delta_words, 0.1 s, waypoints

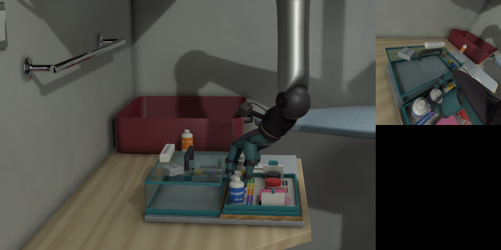R 110 459 1411, -24 96 -12, -46 0 89, 31, tips 15 21 124, 24 68 126, 6 68 125, -10 42 56, -22 42 51. Base. Camera 541, 0 23 97, 100 2 0

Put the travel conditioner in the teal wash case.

R left 1 up 26 away 2 open 13t500496500i500509500m500508500r500499504l501499503 B500501500
